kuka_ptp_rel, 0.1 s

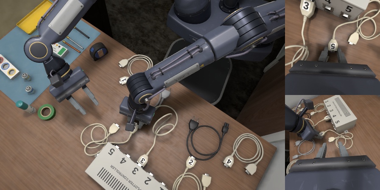R joints 22 53 6 46 22 75 -86, 665 -297 138, 26 66 -70, 88 -46 -11, 39. L joints -35 82 -5 35 -23 63 46, 630 -149 27, 26 2 -97, 7 -100 0, 30. Torso joints 447. Camera 762 -58 771, -31 -15 -94, -43 90 0

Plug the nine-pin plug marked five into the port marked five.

R: PTP_REL {A1 0.32, A2 0.08, A3 0.45, A4 0.12, A5 0.21, A6 0.09, A7 -1.08}
R: GRIP(41.2)
L: PTP_REL {A1 1.08, A2 -2.00, A3 1.39, A4 1.90, A5 1.41, A6 -1.46, A7 0.03}
L: GRIP(21.2)
